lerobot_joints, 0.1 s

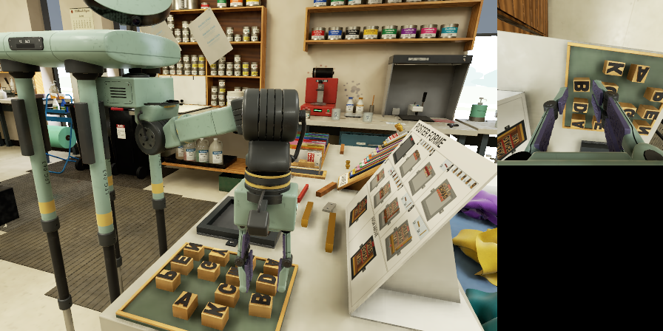R joints 10 106 91 64 75 95 9, 690 -430 67, 0 0 -100, -99 -11 0, 41. Torso joints 619. Base. Camera 787 -818 365, -29 91 -29, 95 31 2
{"j1.pos": 9.8, "j2.pos": 105.8, "j3.pos": 91.4, "j4.pos": 64.2, "j5.pos": 75.0, "j6.pos": 95.5, "j7.pos": 8.9, "grip.pos": 35, "t1.pos": 618.6, "forward.pos": 0.0, "left.pos": 0.0, "turn_left.pos": 0.0}

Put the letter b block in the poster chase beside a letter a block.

{"j1.pos": 9.6, "j2.pos": 105.3, "j3.pos": 91.7, "j4.pos": 65.0, "j5.pos": 75.3, "j6.pos": 94.8, "j7.pos": 8.4, "grip.pos": 35, "t1.pos": 618.6, "forward.pos": 0.0, "left.pos": 0.0, "turn_left.pos": 0.0}
